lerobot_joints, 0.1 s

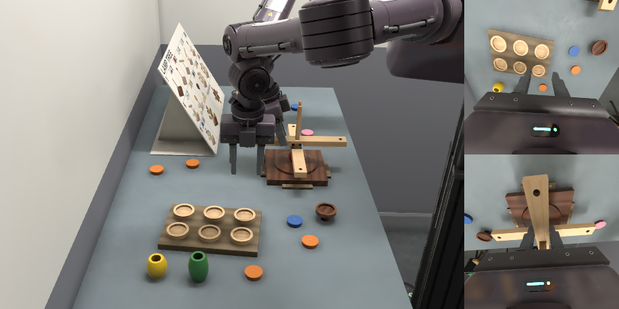R joints 95 -2 -127 85 -59 27 -19, 369 1 101, -33 -8 -94, 26 -97 0, 29. L joints 105 64 -122 118 -70 -3 67, 395 283 171, 0 0 -100, -97 -25 0, 43. Torso joints 825. Base. Camera 166 1192 764, 24 -83 -51, -96 -28 1
{"right_j1.pos": 95.0, "right_j2.pos": -1.6, "right_j3.pos": -127.3, "right_j4.pos": 84.8, "right_j5.pos": -59.3, "right_j6.pos": 27.1, "right_j7.pos": -19.3, "right_grip.pos": 27, "left_j1.pos": 104.9, "left_j2.pos": 63.7, "left_j3.pos": -122.2, "left_j4.pos": 118.3, "left_j5.pos": -70.1, "left_j6.pos": -3.2, "left_j7.pos": 66.8, "left_grip.pos": 39, "t1.pos": 825.4, "forward.pos": 0.0, "left.pos": 0.0, "turn_left.pos": 0.0}

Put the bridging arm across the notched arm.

{"right_j1.pos": 92.9, "right_j2.pos": -2.9, "right_j3.pos": -129.0, "right_j4.pos": 82.5, "right_j5.pos": -57.8, "right_j6.pos": 26.2, "right_j7.pos": -19.8, "right_grip.pos": 16, "left_j1.pos": 104.9, "left_j2.pos": 63.7, "left_j3.pos": -122.2, "left_j4.pos": 118.3, "left_j5.pos": -70.1, "left_j6.pos": -3.2, "left_j7.pos": 66.8, "left_grip.pos": 39, "t1.pos": 825.6, "forward.pos": -0.1, "left.pos": -0.1, "turn_left.pos": 0.0}
